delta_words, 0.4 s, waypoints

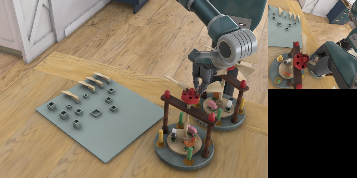R 193 616 790, -5 100 -4, -30 3 95, 0, tips 15 36 124, 17 56 126, 6 46 63, -10 43 56, -22 42 51. Base. Camera 869, 0 62 79, 100 0 0

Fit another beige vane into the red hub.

R down 8 tipnear 1 cw 3 close 1t502515495i502485494m500499501r500500500l500500500 B500499500
